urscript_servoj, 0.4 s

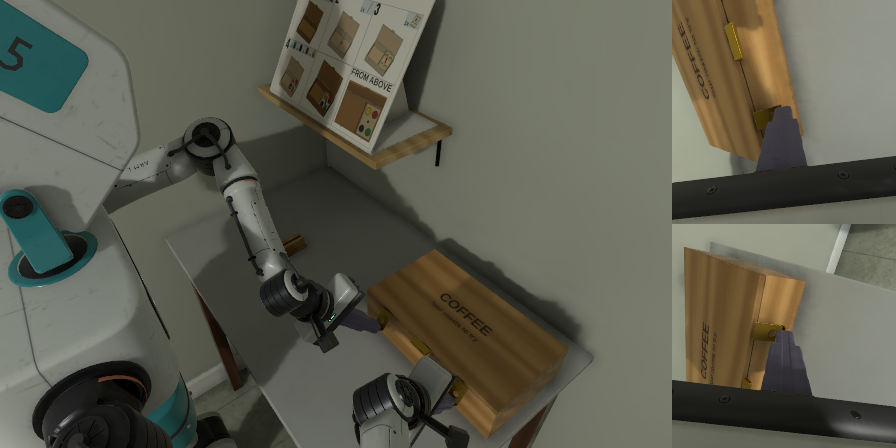R joints 102 76 -121 128 -136 49 153, 492 -303 81, 62 8 -78, -77 -10 -63, 0. L joints 102 -8 -116 97 57 -70 21, 490 -103 82, 64 -7 -77, -76 9 -64, 0. Torso joints 322. Base. Camera 143 -538 818, 41 65 -64, 82 -58 -5
servoj([1.7766, 1.3298, -2.1138, 2.2314, -2.3776, 0.8593, 2.6755]) # right
rq_move(255) # right
servoj([1.7753, -0.1353, -2.0224, 1.6900, 0.9877, -1.2303, 0.3670]) # left
rq_move(255) # left
set_torso([0.322])
set_base([0.000, 0.000, 0.0000])

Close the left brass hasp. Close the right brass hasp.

servoj([1.7441, 1.2951, -2.1131, 2.1871, -2.4013, 0.8299, 2.6961]) # right
servoj([1.7482, -0.1363, -2.0421, 1.6522, 0.9669, -1.2040, 0.3536]) # left
set_base([0.000, 0.000, -0.0001])
